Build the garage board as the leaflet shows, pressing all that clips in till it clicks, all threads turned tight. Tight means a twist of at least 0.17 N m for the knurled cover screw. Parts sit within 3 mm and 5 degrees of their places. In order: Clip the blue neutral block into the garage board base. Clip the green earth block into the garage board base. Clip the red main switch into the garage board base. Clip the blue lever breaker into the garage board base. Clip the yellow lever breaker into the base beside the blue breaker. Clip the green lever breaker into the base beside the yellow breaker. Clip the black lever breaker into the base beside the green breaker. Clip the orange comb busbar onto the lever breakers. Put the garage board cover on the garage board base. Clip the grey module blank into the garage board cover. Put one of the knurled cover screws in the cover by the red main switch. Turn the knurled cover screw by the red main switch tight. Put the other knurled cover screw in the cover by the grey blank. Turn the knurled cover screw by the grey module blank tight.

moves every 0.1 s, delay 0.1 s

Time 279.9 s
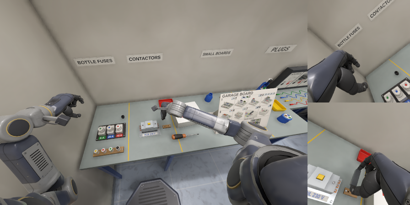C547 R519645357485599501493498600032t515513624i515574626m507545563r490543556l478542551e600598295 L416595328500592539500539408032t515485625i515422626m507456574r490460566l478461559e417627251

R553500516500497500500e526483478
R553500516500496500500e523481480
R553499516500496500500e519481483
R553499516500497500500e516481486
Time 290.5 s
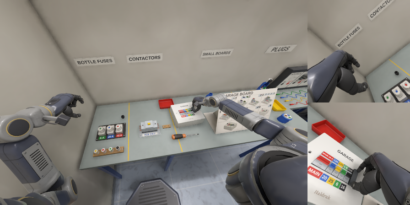C547 R580655378500600502480498598025t516518625i515573625m507543573r490540565l478539559e616584282 L415595328500592539500539408032t515485625i515422626m507456574r490460566l478461559e417626252

Rt499500500
Rt500509501
R500499499t499508501i500499500
hold
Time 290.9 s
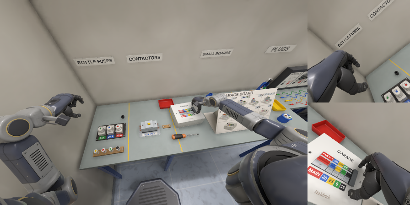C547 R580655378499600502480498598045t516505624i515585625m507543574r490540566l478539559e616584282 L415595328500592539500539408032t515485625i515422626m507456574r490460566l478461559e417626252

hold
hold
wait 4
R499502499
R499506499
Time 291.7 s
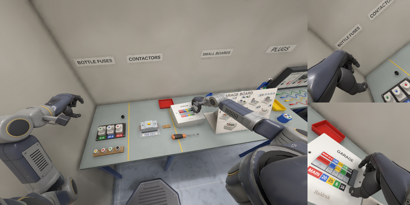C547 R580655378499600502480498598040t515509624i515585625m507543574r490540566l478539559e616584282 L415595328500592539500539408032t515485625i515422626m507456574r490460566l478461559e417627251

R499508499500499500500
R500507499e498501504
hold
hold
